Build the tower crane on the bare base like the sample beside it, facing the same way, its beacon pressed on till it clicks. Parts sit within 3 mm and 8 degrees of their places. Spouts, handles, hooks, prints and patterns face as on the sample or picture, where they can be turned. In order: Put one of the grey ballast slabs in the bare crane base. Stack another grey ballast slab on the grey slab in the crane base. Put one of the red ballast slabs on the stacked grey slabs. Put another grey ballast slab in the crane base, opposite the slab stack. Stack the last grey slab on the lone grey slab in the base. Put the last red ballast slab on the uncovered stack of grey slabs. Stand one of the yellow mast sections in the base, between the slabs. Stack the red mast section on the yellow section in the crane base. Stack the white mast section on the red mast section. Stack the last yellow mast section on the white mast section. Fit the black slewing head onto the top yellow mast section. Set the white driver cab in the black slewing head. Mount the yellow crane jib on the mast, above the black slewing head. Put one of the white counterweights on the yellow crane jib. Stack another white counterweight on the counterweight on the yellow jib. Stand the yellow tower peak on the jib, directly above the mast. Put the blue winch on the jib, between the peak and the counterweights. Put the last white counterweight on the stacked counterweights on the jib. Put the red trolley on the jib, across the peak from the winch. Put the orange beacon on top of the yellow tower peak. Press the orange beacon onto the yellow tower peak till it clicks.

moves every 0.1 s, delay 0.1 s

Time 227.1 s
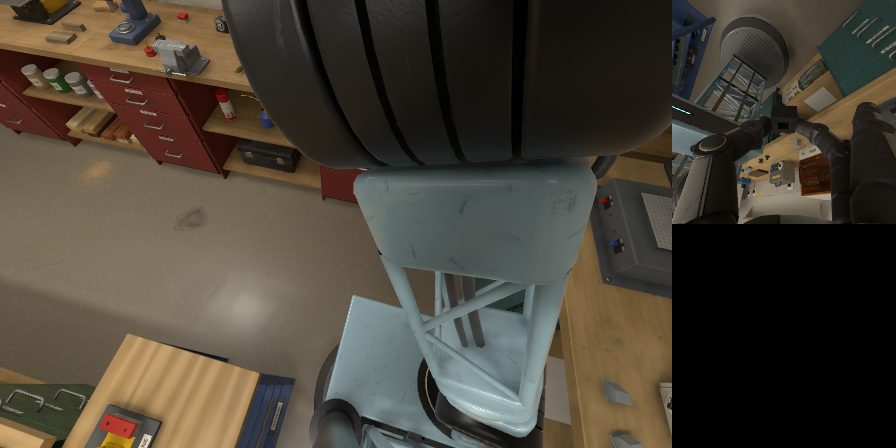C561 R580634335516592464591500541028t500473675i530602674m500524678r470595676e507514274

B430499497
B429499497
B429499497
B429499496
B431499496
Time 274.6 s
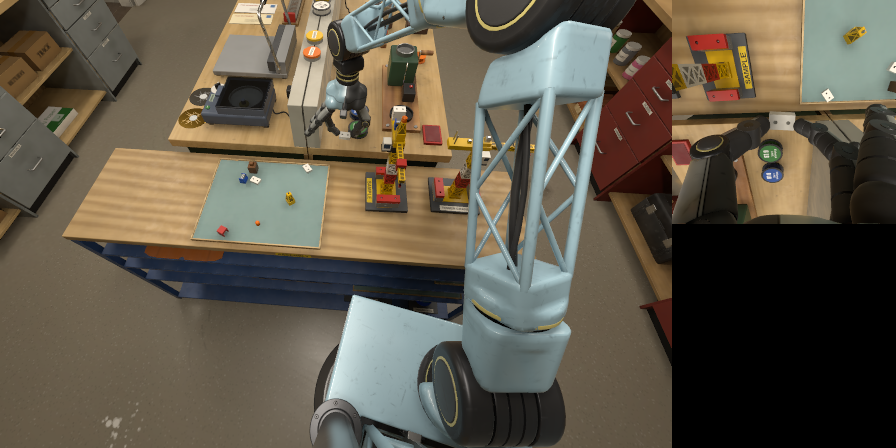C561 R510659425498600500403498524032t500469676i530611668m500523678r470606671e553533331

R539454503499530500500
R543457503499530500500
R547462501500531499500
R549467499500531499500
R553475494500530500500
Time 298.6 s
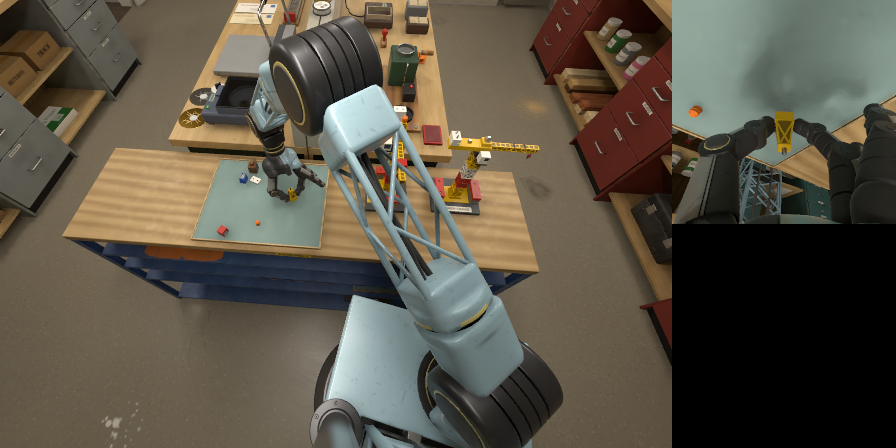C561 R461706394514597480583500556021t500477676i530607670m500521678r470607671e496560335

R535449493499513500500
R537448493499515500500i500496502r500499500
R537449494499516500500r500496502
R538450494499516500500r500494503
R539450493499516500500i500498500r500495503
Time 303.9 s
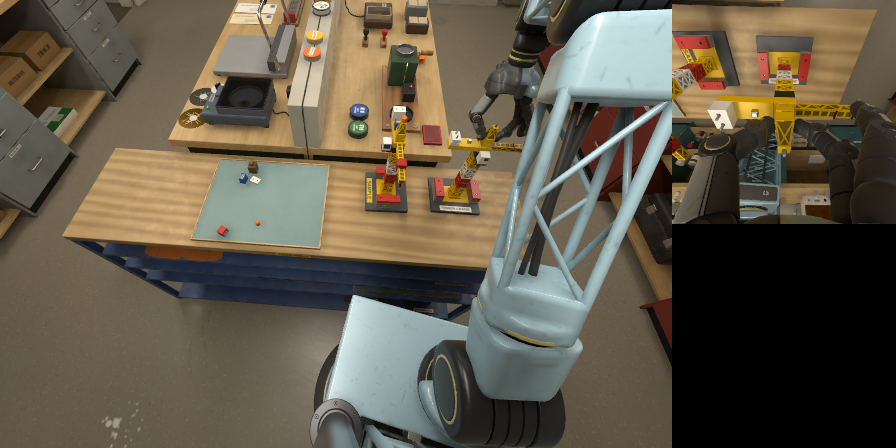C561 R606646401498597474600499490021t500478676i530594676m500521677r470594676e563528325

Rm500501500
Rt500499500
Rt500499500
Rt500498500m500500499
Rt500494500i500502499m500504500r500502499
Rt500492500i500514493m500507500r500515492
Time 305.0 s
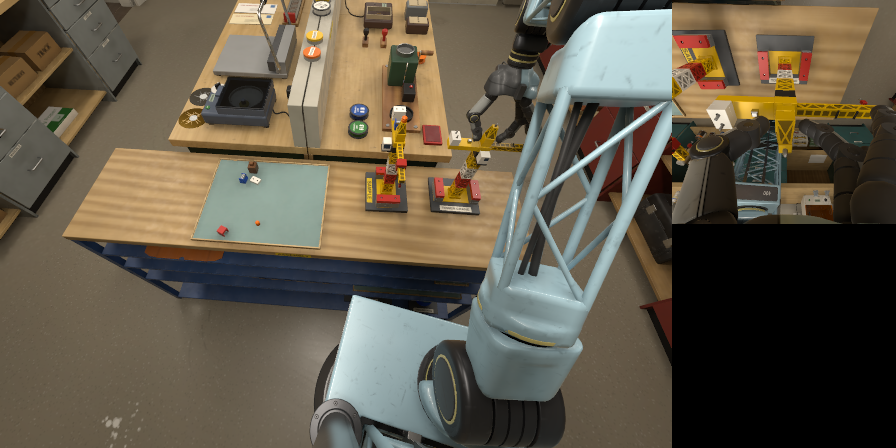C561 R606646400498596474600499490039t500468676i530619662m500530678r470622660e563528325

R501490503i500506496r500503497
R500478506500499500500r500503497
R498464510i500501499r500503497
R493455513499499500500r500503497
R486453514499497500500i500502498r500503497
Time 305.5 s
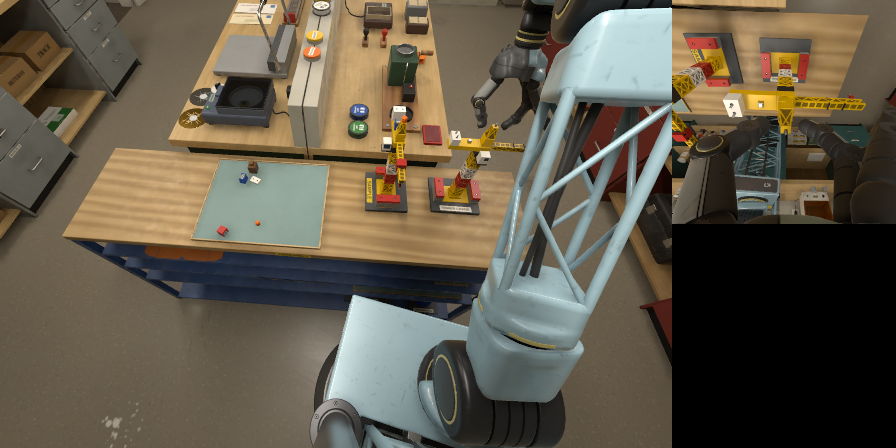C561 R605632405499596473600499491039t500468676i530623659m500530678r470619662e562526323

R475458515500496499500t500501500i500502498r500506495
R465466513500495499500t500504499i500501499m500495499r500505496
R455477511500492499500t500501500i500502498m500499500r500506495
R446489510500490499500t500503499m500496499
R440498507499489499500t500499501i500504496m500501501r500502498
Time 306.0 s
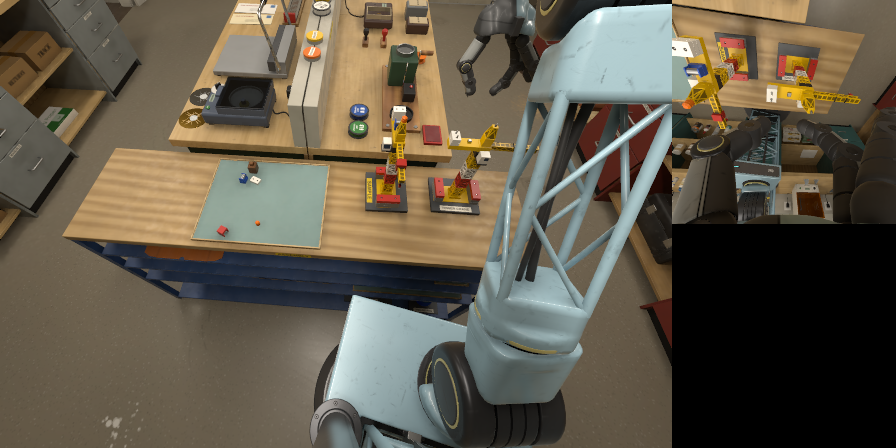C561 R588616411503597474600497502035t500470675i530622660m500528677r470623658e556524320

R438506505500487499500
R439512504500486499500
R440516501500486499500t500499500i500504496r500502498
R440520501501486499500
R441522500501487499500r500503497
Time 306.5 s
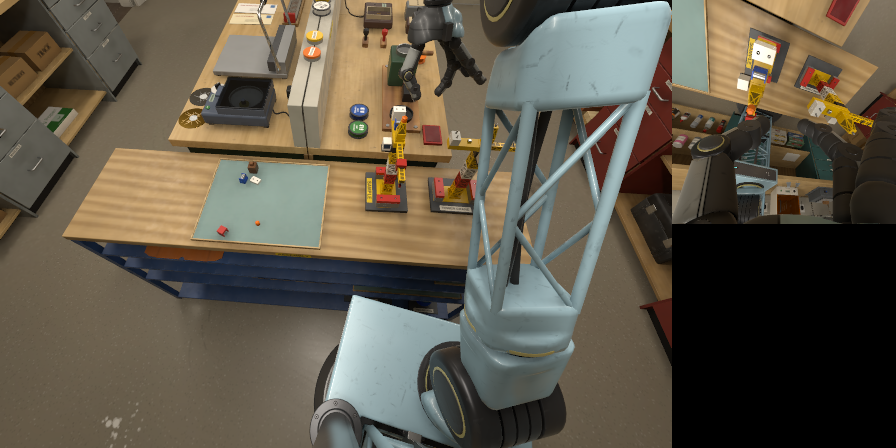C561 R551623413513596476595494530037t500469676i530622660m500529678r470622659e541524318

R443524498501487499500
R444525498501486498500
R443526498501486499500
R444527497501486499500
R445528497501486499500
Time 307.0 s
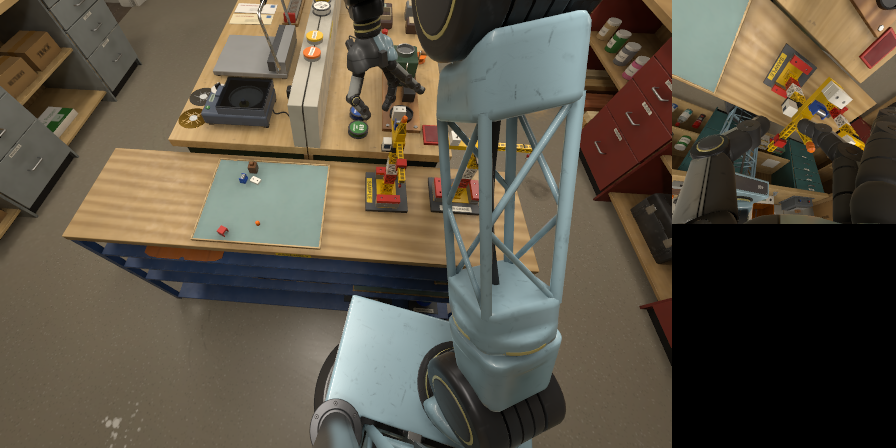C561 R523635413521596481586491551037t500469676i530622660m500529678r470622659e531527319

R445529496502487499500
R445529496502487499500
R446529495502486499500
R446530494502486500500
R447531493502486500500
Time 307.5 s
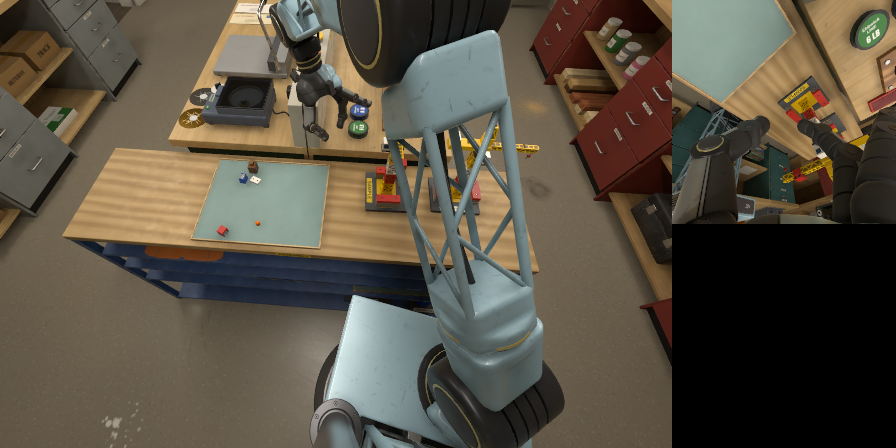C561 R490653410528596491567488573037t500469676i530622660m500529678r470622659e513535322

R448531494502486499500
R448532495502486499500
R448533498502486500500
R448533501502487500500
R448532504502487500500
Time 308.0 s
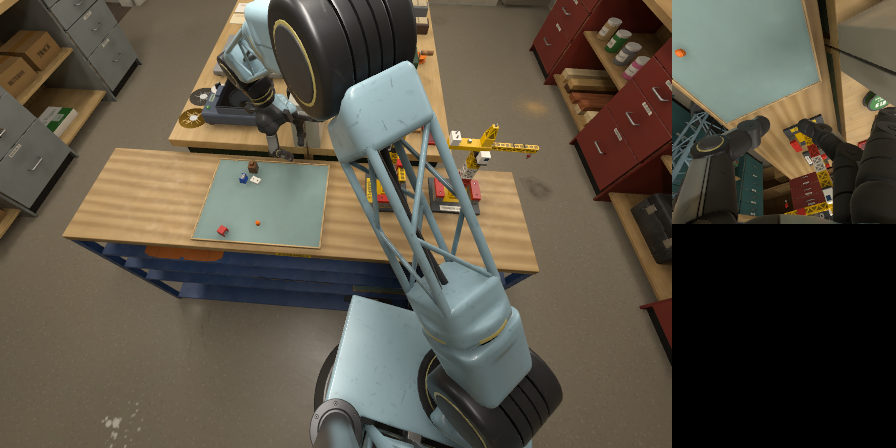C561 R461671409531595501546484588037t500469676i530622660m500529678r470622659e496548324

R447532507502486500500
R448531508502487500500
R448531509502489500500
R448531510502491501500
R448531511502492501500
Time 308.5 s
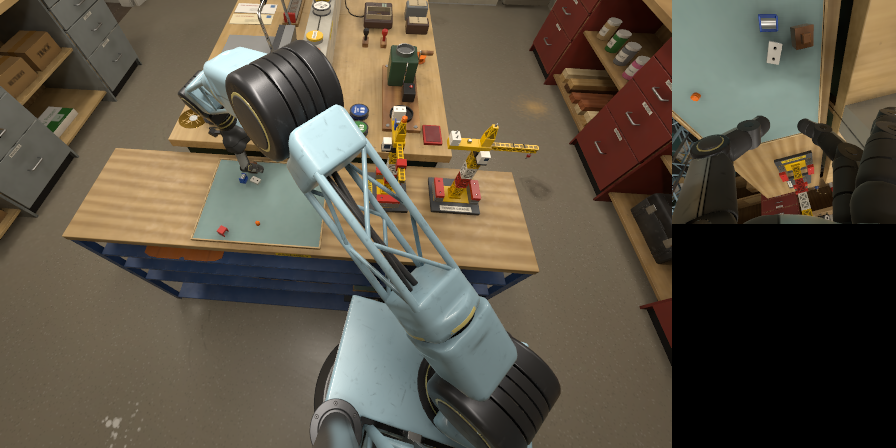C561 R432689413530595510525482595037t500469676i530622660m500529678r470622659e479570329

R451530510501494501500
R456528509501496501500
R467524508
R479517505
R491509503
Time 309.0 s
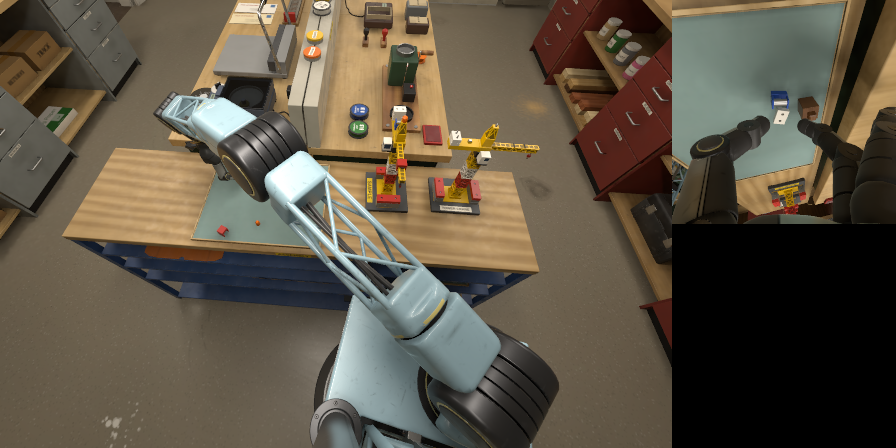C561 R411703417529595513519481596037t500469676i530622660m500529678r470622659e468597331

R498502502
R500499501
hold
hold
R502505500500499500500
R503511500500498500500
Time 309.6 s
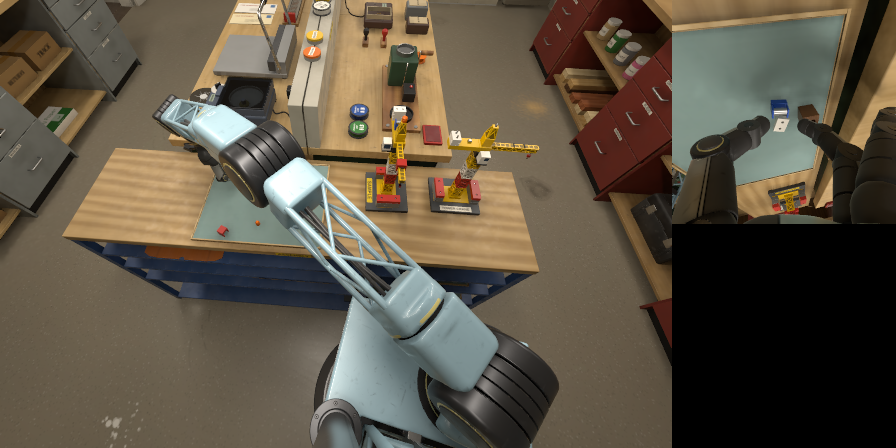C561 R410704418529595513519481596037t500469676i530622660m500529678r470622659e468599332

R503517500
R501518500
R501515499
R500509500t500502500i500503497m500498500r500503498
R500504500t500505500m500495500
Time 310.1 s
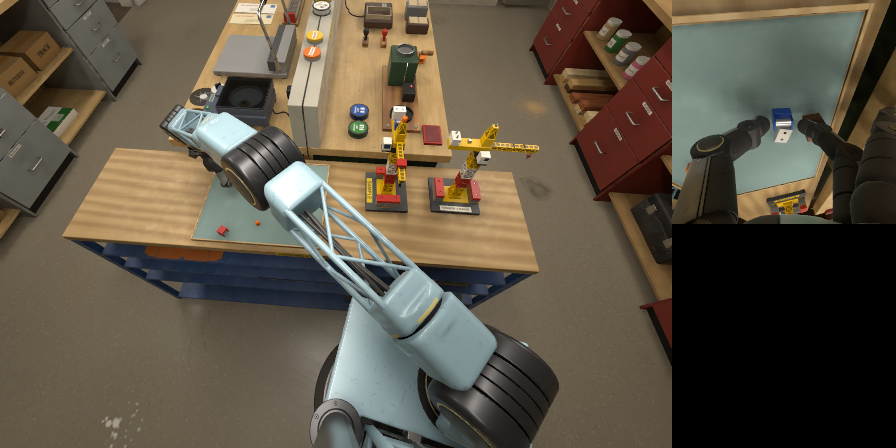C561 R411712418529595513517481597037t500469676i530622660m500529678r470622659e467602332

Rm500495500
Rt500505500m500495500
Rt500505500m500495500
Rt500505500m500495500
Rt500502499m500496499
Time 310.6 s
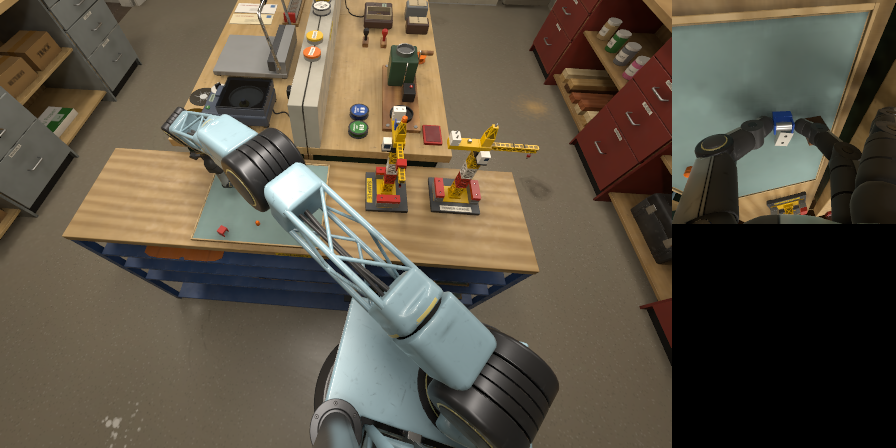C561 R411713418529595514517481597026t500474676i530621660m500523679r470625657e467603332

Rt500506498i500501499m500489496r500495504
Rt500510496i500497503m500483493r500493506
Rt500512496i500493505m500483493r500493506
R501498500t500513496i500492506m500483494r500492506
R501492500i500492506r500492506
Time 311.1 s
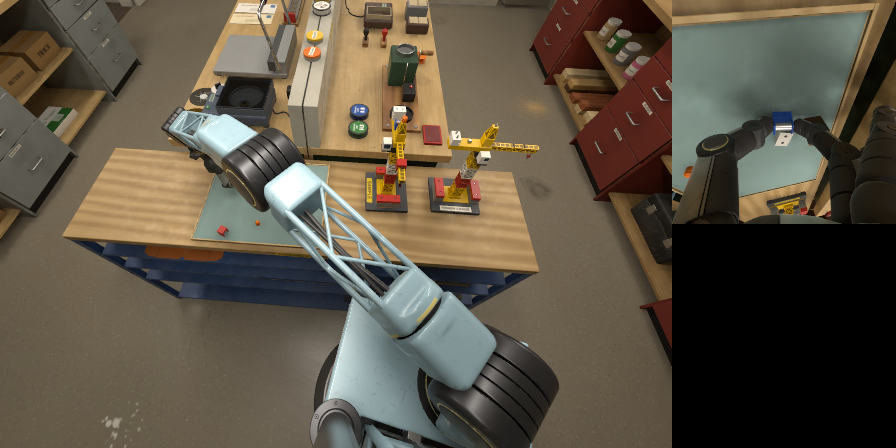C561 R411713418529595514517481597023t500475676i530615665m500521677r470618662e467603332

R502485499i500492505r500492506
R511474497t500512496i500493505r500492505
R522466496i500496502r500492505
R532464494499500500500i500496502r500492505
R537468492i500500499r500492505
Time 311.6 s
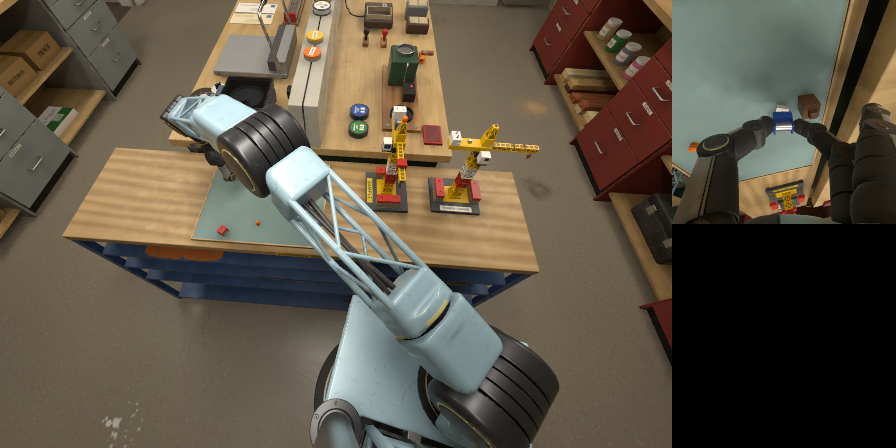C561 R419699416528595514517481597023t500475676i530604673m500521678r470605671e472584330

R541470491r500492504
R547470489
R552470489
R554470488r500497501
R554471488
